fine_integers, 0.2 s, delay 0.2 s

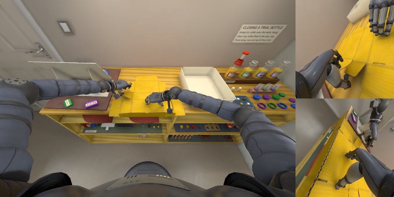R 548 -48 854, 28 -1 -96, 15 99 3, 96, tips 12 -11 123, 18 101 126, 4 101 125, -13 103 122, -28 101 104. L 654 165 881, 27 -10 -96, -68 68 -26, 29, tips 15 -17 107, 16 -77 107, 6 -44 75, -10 -40 66, -22 -39 60. Base. Head 0 52. Camera 119 2 1461, 62 0 -78, 0 -100 0
54823,-4845,85403,2256,28536,99,9600,1161,-1085,12313,1827,10113,12553,389,10130,12545,-1252,10269,12179,-2783,10147,10388,65424,16501,88124,-11342,26893,-2896,2871,1474,-1686,10666,1598,-7747,10728,634,-4367,7451,-999,-3996,6635,-2164,-3909,6006,0,0,0,3,9016

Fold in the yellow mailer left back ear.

54912,-5267,83393,2210,28701,-292,9416,1484,-690,12431,2132,10187,12581,393,10106,12545,-1244,10219,12164,-2834,10113,10416,65794,14570,89362,-11401,26950,-2978,2748,2327,-1842,10546,1570,-7794,10785,662,-4361,7464,-940,-4003,6597,-2142,-3910,6011,-2,0,-6,17,9011
